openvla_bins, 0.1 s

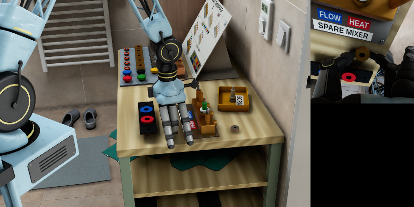R 49 74 1331, 6 87 48, 24 45 -86, 38, tips 0 -32 176, 30 120 161, 0 29 177, -30 120 161. Camera 724, -6 -88 -47

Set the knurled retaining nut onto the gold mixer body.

129 126 127 128 126 127 39 128 129 128 128 126 129 128 128 128 128 126 129
